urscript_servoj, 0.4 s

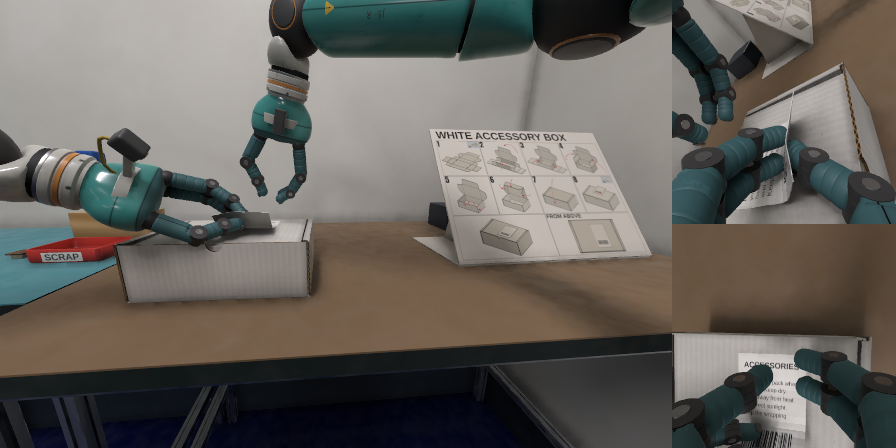R joints 118 28 -68 74 -97 79 -25, 588 111 939, 25 26 -93, 14 -96 -23, 16, tips 0 -17 145, 12 16 147, -12 16 147. L joints 101 95 -100 125 52 11 74, 505 147 903, 47 -81 -35, -74 -15 -65, 0, tips 0 7 145, 12 -5 146, -12 -6 146. Torso joints 386. Base. Head 0 12. Camera 189 0 963, 98 0 -21, 0 -100 0
servoj([2.0608, 0.4936, -1.1828, 1.2895, -1.6999, 1.3758, -0.4289]) # right
rq_move(224) # right
set_thumb([0.000, -0.017, 0.145]) # right
set_index([0.012, 0.016, 0.147]) # right
set_middle([-0.012, 0.016, 0.147]) # right
servoj([1.7676, 1.6517, -1.7387, 2.1790, 0.9151, 0.1927, 1.2928]) # left
rq_move(255) # left
set_thumb([0.000, 0.007, 0.145]) # left
set_index([0.012, -0.005, 0.146]) # left
set_middle([-0.012, -0.006, 0.146]) # left
set_torso([0.386])
set_base([0.000, 0.000, 0.0000])
set_head([-0.0010, 0.2121])

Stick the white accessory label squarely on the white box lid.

servoj([2.0612, 0.4254, -1.1996, 1.2315, -1.7196, 1.3540, -0.4205]) # right
rq_move(223) # right
set_thumb([0.000, -0.017, 0.146]) # right
set_index([0.012, 0.015, 0.146]) # right
servoj([1.7588, 1.6511, -1.7352, 2.1749, 0.9173, 0.1999, 1.2835]) # left
set_thumb([0.000, -0.004, 0.139]) # left
set_index([0.012, 0.006, 0.141]) # left
set_middle([-0.012, 0.002, 0.142]) # left
set_base([0.000, 0.000, 0.0001])
set_head([-0.0036, 0.2139])
